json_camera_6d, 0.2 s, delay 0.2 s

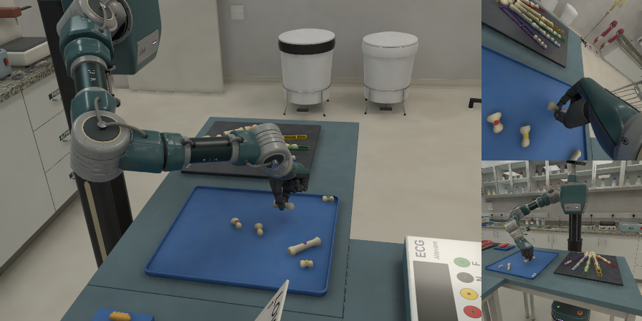R 101 96 1159, 5 88 47, 48 -44 76, 0, tips 15 34 124, 17 55 125, 7 44 65, -10 40 58, -21 40 52. Base. Camera 687, -6 -88 -47
{"arm": {"position": [0.101, 0.096, 1.159], "rotation": [-0.875, -0.186, 0.447, 0.481, -0.435, 0.761], "gripper": 0.000, "thumb": [0.015, 0.034, 0.124], "index": [0.017, 0.055, 0.125], "middle": [0.007, 0.044, 0.065], "ring": [-0.010, 0.040, 0.058], "little": [-0.021, 0.040, 0.052]}, "base": [0.000, 0.000, 0.000]}

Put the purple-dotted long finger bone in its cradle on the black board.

{"arm": {"position": [0.068, 0.041, 1.250], "rotation": [-0.831, -0.222, 0.509, 0.553, -0.422, 0.719], "gripper": 0.000, "thumb": [0.016, 0.044, 0.121], "index": [0.018, 0.046, 0.122], "middle": [0.007, 0.045, 0.063], "ring": [-0.011, 0.042, 0.057], "little": [-0.021, 0.041, 0.051]}, "base": [0.000, 0.000, 0.000]}
